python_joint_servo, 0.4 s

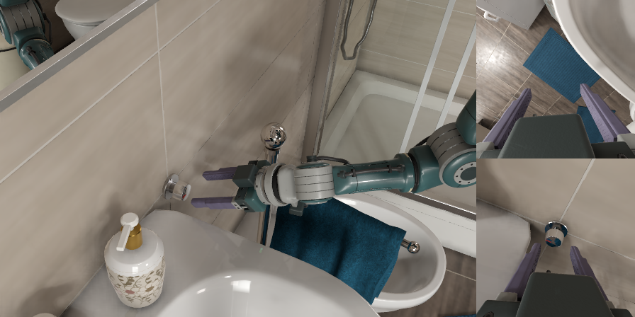R joints 3 2 14 81 -47 -40 40, 402 -411 29, 58 -64 -50, -59 -76 27, 48. L joints 59 46 -58 75 68 -92 22, 397 295 121, 0 0 -100, 0 -100 0, 80. Torso joints 678. Camera 588 224 698, -27 -69 -67, -94 33 4
right.servo_j([0.055, 0.029, 0.247, 1.408, -0.820, -0.692, 0.702])
right.gripper.move(0.048)
left.servo_j([1.038, 0.805, -1.019, 1.301, 1.185, -1.612, 0.386])
left.gripper.move(0.080)
torso.move(0.678)

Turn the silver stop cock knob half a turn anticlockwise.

right.servo_j([-0.202, -0.078, 0.292, 1.937, -0.467, -0.824, 0.642])
left.servo_j([1.038, 0.805, -1.019, 1.300, 1.184, -1.611, 0.386])
